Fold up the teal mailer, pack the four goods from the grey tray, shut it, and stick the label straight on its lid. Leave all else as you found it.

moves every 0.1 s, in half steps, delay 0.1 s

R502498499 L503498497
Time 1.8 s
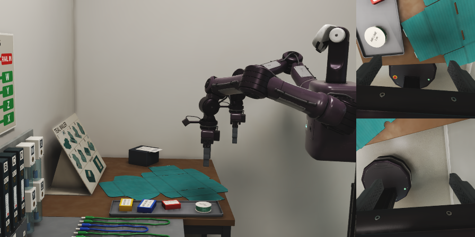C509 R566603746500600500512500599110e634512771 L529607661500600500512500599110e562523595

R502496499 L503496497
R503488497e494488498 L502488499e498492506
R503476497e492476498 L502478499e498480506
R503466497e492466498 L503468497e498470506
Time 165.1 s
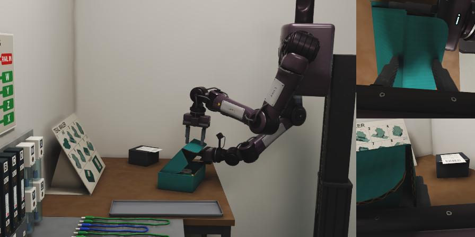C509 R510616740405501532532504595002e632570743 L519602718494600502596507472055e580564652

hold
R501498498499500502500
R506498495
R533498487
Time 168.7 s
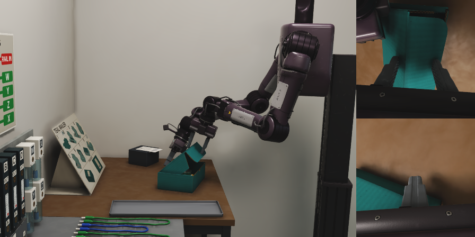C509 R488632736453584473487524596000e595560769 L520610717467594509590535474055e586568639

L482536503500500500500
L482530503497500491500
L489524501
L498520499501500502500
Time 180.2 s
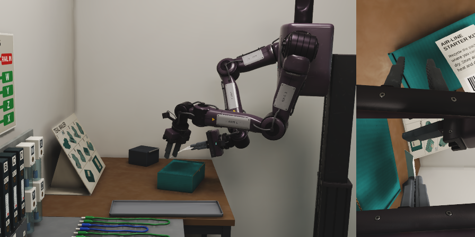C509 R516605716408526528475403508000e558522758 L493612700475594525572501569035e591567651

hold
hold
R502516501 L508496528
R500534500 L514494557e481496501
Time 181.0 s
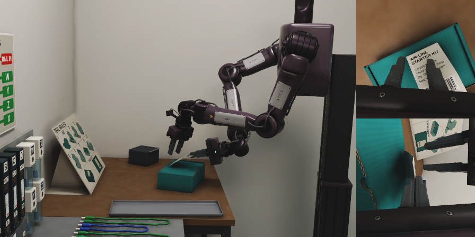C509 R515615716407526527475403507000e560528755 L497613717475594525572501569035e586566652

R516536494 L506546516
R514532494 L503542505
R509518497 L502532499
R504506499 L502522499
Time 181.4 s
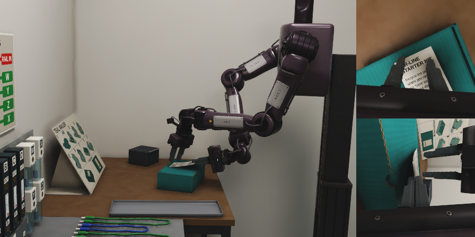C509 R518623715407526527475403507000e563534752 L498622721475594525572501569035e584565653

L502518501
L500514500
L502510499
R502498499500500500513 L502510499500498500500
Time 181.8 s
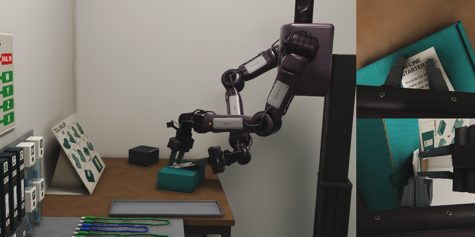C509 R518623715407526527475403507000e563534751 L498626721475593525572501569035e583565653

hold
hold
hold
hold
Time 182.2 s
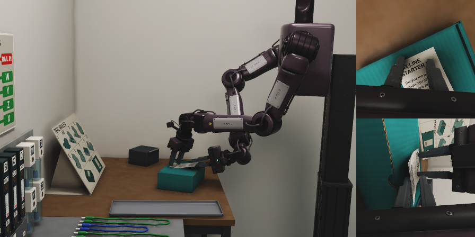C509 R518623715407526527475403507013e563534751 L498626721475594525572501570035e583565653

hold
hold
hold
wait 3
R499500504
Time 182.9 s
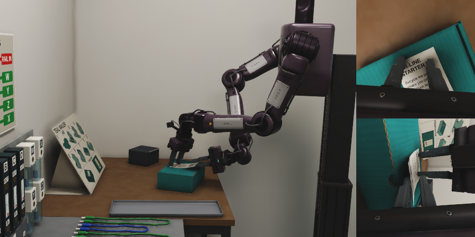C509 R518623715407526527475403507013e563534751 L498626721475593525572501570035e583565653

hold
hold
R500498500
hold
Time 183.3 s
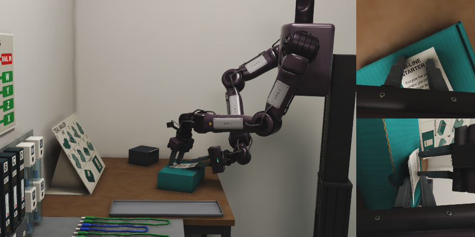C509 R518623715407526527475403507013e563534752 L498626721475593525572501570035e583565653

R504498499
R529494494
R554488495500500500504
R559478526499500498500
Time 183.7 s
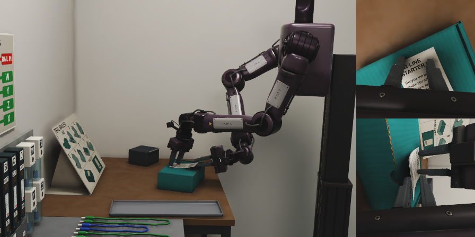C509 R524622714407526527475404507013e563534752 L498626721475593525572501570035e583565653

R552472564499500496515
R546472585500502494500 L507500498
R544474590497502495521 L514492496
R544476589499500498500 L536490490
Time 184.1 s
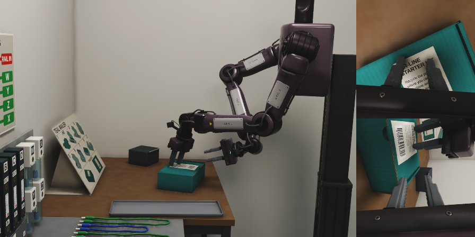C509 R535616731409531526470405509042e562527765 L499625721475594525572501570035e584566652

R544478582500500500518 L557492484
R539482566e522502553 L548502485
R527488548e519504539 L524510490
R513496527e511502520 L506512495
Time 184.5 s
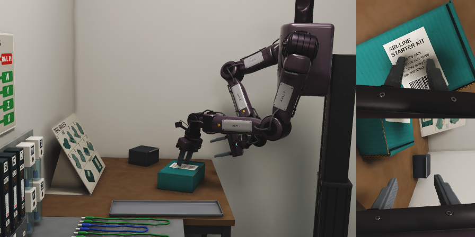C509 R543612746409531526470405509060e566526776 L508626718475594525572501570035e591568647

L501514498
hold
hold
L503500497
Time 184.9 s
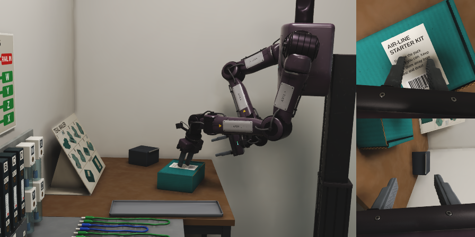C509 R543612747409531526470405509060e566527777 L507626718474593525571501570035e591568647

L512492495
L534490489
L557494484
L548504485
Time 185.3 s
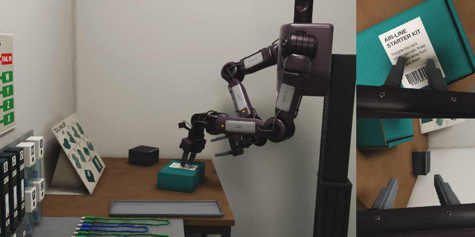C509 R543612747409531526470405509060e566527777 L514625717475594525572501570035e597570643

L523510492
L505512497
L498512499
hold
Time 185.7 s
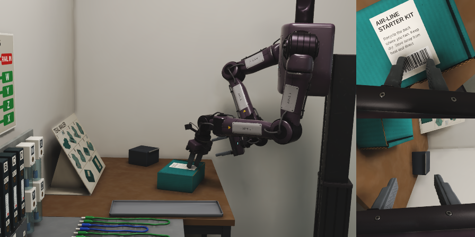C509 R543612747409531526470405509060e566527777 L517626716475593525572501570035e599570642

hold
L501512498
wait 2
L500482492500500500503
L500454479502498501512
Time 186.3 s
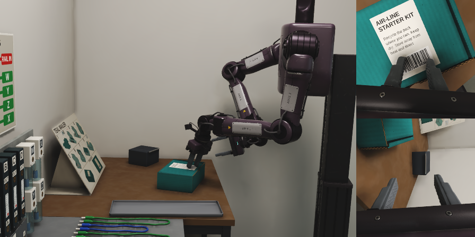C509 R543612747409531526470405509060e566527777 L517626715475594524571501570035e598570642

L500440450507494506500
L508446417510490509519
L509450402511488512500
L505452401509488511509
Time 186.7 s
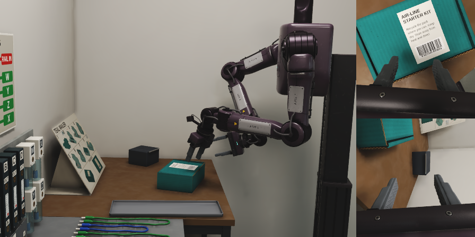C509 R543612747409531526470405509060e566527777 L518613699467590528566501575056e612570635

L502456404509488511500
L502460411509488511505
L503466428508490509500
L504474447505492506500
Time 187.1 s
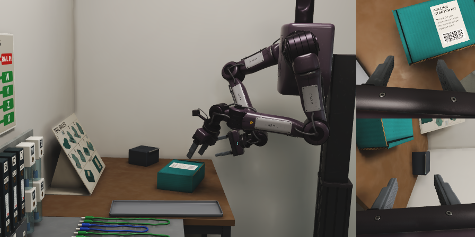C509 R543612747409531526470405509060e566527777 L518604680458585531560500580070e628567641

L503488470501496504500
hold
L501500498500500500500
hold
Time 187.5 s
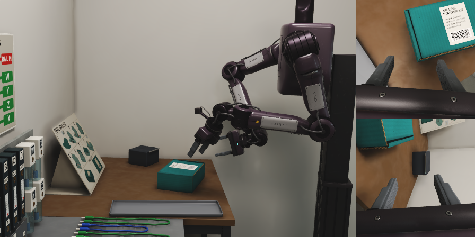C509 R543612747409531526470405509060e566527777 L518603676456584531558501581070e630566643

L502498501
hold
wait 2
L504498501
hold
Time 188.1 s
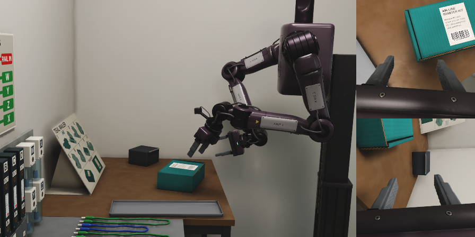C509 R543612747409531526470405509060e566527777 L518602676456584531558501581070e630566643

L502500499
hold
hold
hold
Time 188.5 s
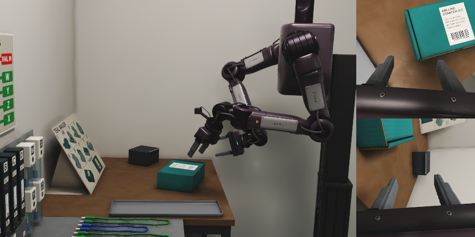C509 R543612747409531526470405509060e566527777 L518602676456584531558501581070e630566643

hold
hold
hold
hold
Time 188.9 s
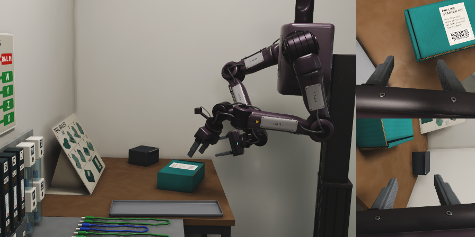C509 R543612747409531526470405509060e566527777 L518603676456584531558501581070e630566643

done
